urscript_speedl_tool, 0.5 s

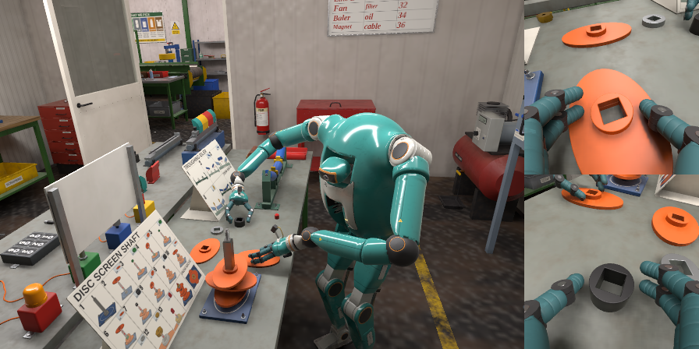R -129 772 1351, 6 49 -87, -98 -15 -15, 61, tips 0 -39 146, 12 39 147, -12 39 147. L -43 773 1090, -80 50 34, 46 14 88, 61, tips 0 39 145, 12 -39 147, -12 -38 147. Base. Camera 1580, -1 38 92, 100 4 0

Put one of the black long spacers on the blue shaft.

speedl(in_tool([0.000, 0.000, 0.000, 0.00, 0.00, 0.00]), a=5) # right
rq_move(187) # right
set_thumb([0.000, 0.020, -0.001]) # right
set_index([0.000, 0.000, 0.000]) # right
set_middle([0.000, -0.031, -0.003]) # right
speedl(in_tool([0.000, 0.000, 0.000, 0.00, 0.00, 0.00]), a=5) # left
rq_move(127) # left
set_thumb([0.000, 0.000, 0.000]) # left
set_index([0.000, 0.000, 0.000]) # left
set_middle([0.000, 0.000, 0.000]) # left
set_base([0.000, 0.000, 0.000])
